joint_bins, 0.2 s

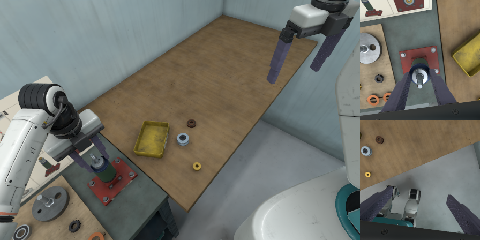R joints 151 27 -122 87 -39 97 -133, 410 -161 316, 0 0 -100, 0 -100 0, 128. L joints 127 70 -113 95 -77 100 -127, 432 427 149, 0 0 -100, 50 -87 0, 46. Torso joints 307. Base. Camera 95 249 658, 61 -16 -78, -31 -95 -6

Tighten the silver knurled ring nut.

128 128 128 128 128 128 128 255 128 128 128 128 128 128 135 91 128 128 128 128
